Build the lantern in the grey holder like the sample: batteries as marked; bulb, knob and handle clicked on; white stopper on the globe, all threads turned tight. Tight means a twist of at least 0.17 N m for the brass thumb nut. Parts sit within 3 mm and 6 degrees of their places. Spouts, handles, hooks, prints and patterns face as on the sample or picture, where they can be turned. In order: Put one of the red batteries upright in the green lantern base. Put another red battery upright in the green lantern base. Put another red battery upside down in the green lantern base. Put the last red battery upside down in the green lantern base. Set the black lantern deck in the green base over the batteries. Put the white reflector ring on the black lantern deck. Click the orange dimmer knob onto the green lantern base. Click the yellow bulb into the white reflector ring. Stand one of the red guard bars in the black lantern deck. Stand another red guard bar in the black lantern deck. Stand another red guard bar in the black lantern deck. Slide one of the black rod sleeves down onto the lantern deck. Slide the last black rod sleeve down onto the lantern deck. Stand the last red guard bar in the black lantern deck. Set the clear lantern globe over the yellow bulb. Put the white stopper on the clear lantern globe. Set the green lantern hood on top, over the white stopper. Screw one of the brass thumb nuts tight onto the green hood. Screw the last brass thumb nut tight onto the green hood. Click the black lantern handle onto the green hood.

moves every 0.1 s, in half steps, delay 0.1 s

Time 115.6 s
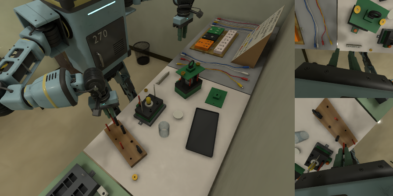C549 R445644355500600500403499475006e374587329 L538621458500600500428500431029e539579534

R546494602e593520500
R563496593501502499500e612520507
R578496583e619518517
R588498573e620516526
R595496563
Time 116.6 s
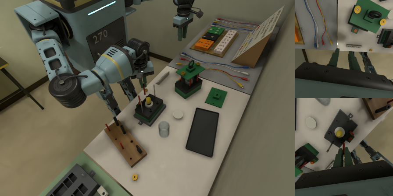C549 R482646392500600499403499476006e424596342 L538621458500600500428500431029e539579534

hold
hold
R500500500500498500500
hold
hold
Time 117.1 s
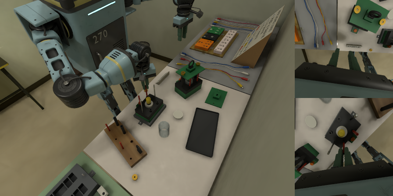C549 R483648392500600499403500475006e424597342 L538621458500600500428500431029e539579534

R499512499
R499522499501500501500
R500524500
R501520499
R500528500
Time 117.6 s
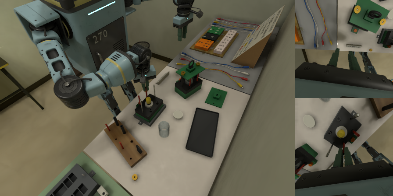C549 R483651392499600500403499475006e424598343 L537621458500600499428500431029e539579534

R500532500
R501526499500500500504
R500526497
hold
hold
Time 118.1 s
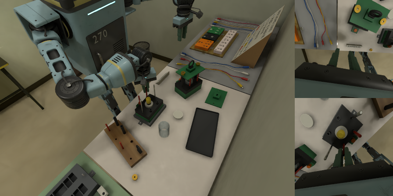C549 R483656392499600500403499475007e423601343 L538621458500600500428500431029e539579534

hold
hold
hold
hold
hold
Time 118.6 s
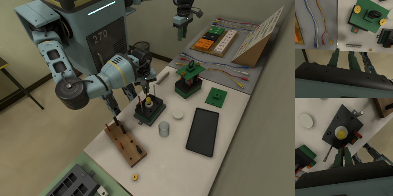C549 R483655392499600500403500475007e423600343 L538621458500600499428500431029e539579534

R500486500
R500470500
R500464500e504476493
R500470500
R500484500
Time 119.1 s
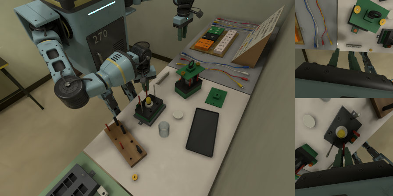C549 R483649392500600500403500475007e424597342 L538621458500600500428500431029e539579534

hold
R500500500
hold
R500502500
R500512500
R499522501501500499500
R499524501
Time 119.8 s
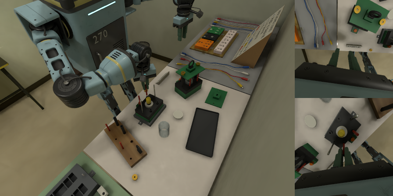C549 R483650392500600500403500475007e424598342 L538621458500600499428500431029e539579534

R500522500
R501518499
R500518500
R500518500
R500516500
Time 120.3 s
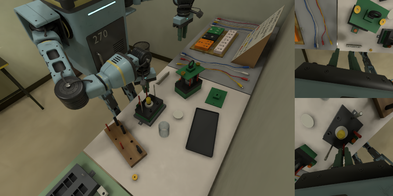C549 R483655392500600501403500475007e423600343 L538621458500600500428500431029e539579534

R500508500
R500508500
hold
hold
R500504500
R500500500500500500510
